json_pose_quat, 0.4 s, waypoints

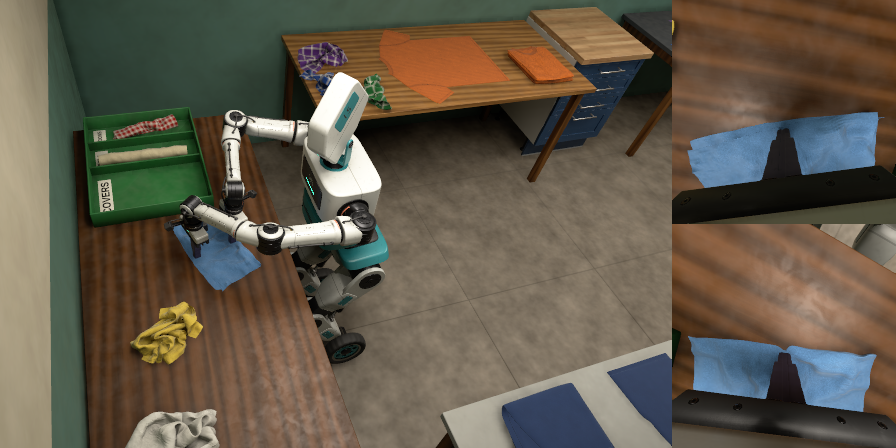R 429 -29 15, 6 2 -100, -28 96 0, 0. L 569 9 15, 0 0 -100, 29 -96 0, 0. Base. Camera 686 1254 1606, -31 -59 -74, -93 34 12
{"right": {"position": [0.429, -0.029, 0.015], "rotation": [0.030, -0.142, 0.989, 0.004], "gripper": 0.000}, "left": {"position": [0.569, 0.009, 0.015], "rotation": [0.002, 0.989, 0.145, 0.001], "gripper": 0.000}, "base": [0.000, 0.000, 0.000]}

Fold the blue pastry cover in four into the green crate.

{"right": {"position": [0.429, -0.030, 0.026], "rotation": [0.031, -0.142, 0.989, 0.004], "gripper": 0.040}, "left": {"position": [0.570, 0.009, 0.026], "gripper": 0.040}}
